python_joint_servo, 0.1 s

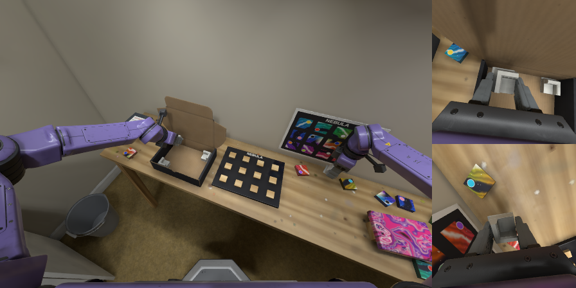R joints 68 77 100 88 57 94 115, 488 -487 76, 0 0 -100, -75 66 0, 45. L joints 104 42 53 93 65 37 31, 641 188 102, 54 -21 -82, -37 -93 0, 43. Torso joints 769. Base. Head 0 50. Camera 127 0 680, 64 0 -77, 0 -100 0
right.servo_j([1.186, 1.340, 1.749, 1.534, 0.999, 1.635, 1.999])
right.gripper.move(0.045)
left.servo_j([1.815, 0.741, 0.927, 1.629, 1.133, 0.650, 0.549])
left.gripper.move(0.043)
torso.move(0.769)
base.move(0.000, 0.000, 0.000)
head.move(-0.002, 0.873)

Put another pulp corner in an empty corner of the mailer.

right.gripper.move(0.041)
left.servo_j([1.817, 0.741, 0.926, 1.627, 1.141, 0.651, 0.537])
left.gripper.move(0.040)
